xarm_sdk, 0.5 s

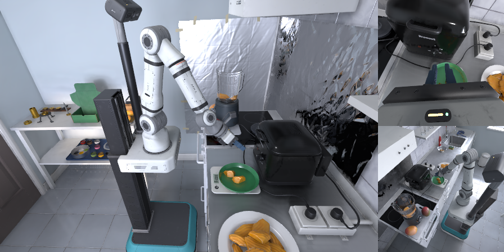R 493 -138 181, 72 5 -69, 24 -95 18, 19. Base. Camera 331 -857 736, -9 85 -52, 100 7 -5
arm.set_servo_cartesian([493.0, -137.6, 180.6, 165.3, -44.2, 24.8])
arm.set_gripper_position(147)
base.move(0.0, 0.0, 0.0)

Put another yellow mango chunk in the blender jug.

arm.set_servo_cartesian([454.1, -211.2, 99.2, 178.5, -44.9, 17.8])
arm.set_gripper_position(382)
base.move(-0.1, 0.0, 0.0)
